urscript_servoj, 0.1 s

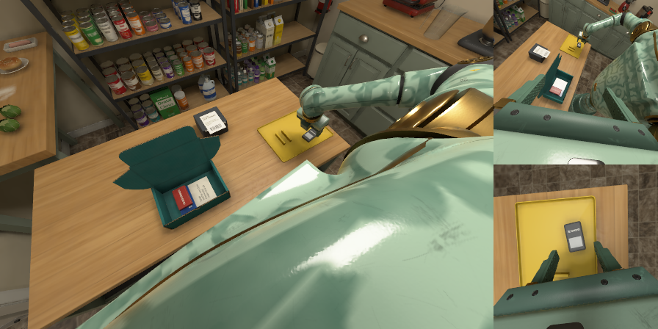R joints 6 81 -37 110 71 -89 -31, 302 -539 86, 2 -42 -91, -100 -7 0, 67. L joints 69 61 -26 115 -83 106 -52, 344 200 522, -2 -81 -59, -99 -8 13, 110. Torso joints 454. Base. Camera 85 -39 623, 39 -29 -88, -59 -80 0
servoj([0.1022, 1.4107, -0.6468, 1.9118, 1.2344, -1.5499, -0.5388]) # right
rq_move(99) # right
servoj([1.2074, 1.0723, -0.4557, 2.0104, -1.4547, 1.8518, -0.9106]) # left
rq_move(0) # left
set_torso([0.454])
set_base([0.000, 0.000, 0.0000])

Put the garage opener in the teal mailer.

servoj([0.0948, 1.3591, -0.6577, 1.8200, 1.1771, -1.4877, -0.6037]) # right
servoj([1.2085, 1.0709, -0.4566, 2.0104, -1.4556, 1.8518, -0.9094]) # left
